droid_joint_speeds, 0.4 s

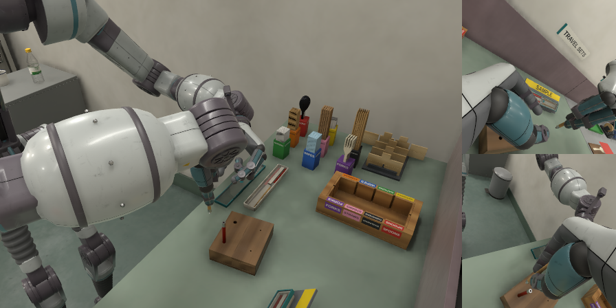R joints 92 11 -88 85 110 -73 -71, 560 214 200, 5 2 -100, -76 65 -3, 0, tips 22 46 152, 25 68 155, 9 56 78. L joints -6 39 15 115 101 -43 23, 529 312 182, 16 -95 -26, -98 -19 7, 11, tips 21 -36 154, 23 -80 155, 9 -54 93. Torso joints 534. Camera 976 -158 706, -56 59 -58, 73 68 0

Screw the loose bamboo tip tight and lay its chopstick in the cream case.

[-0.05, -0.04, 0.01, -0.12, -0.07, 0.22, 0.41, 1.00, 0.000, 0.000, 0.000, 0.000, 0.000, 0.000, 0.000, 0.000, 0.000, -0.11, -0.22, -0.16, 0.14, -1.06, 0.58, 0.63, 0.92, 0.000, 0.000, 0.000, 0.000, 0.000, 0.000, 0.000, 0.000, 0.000, 0.000]
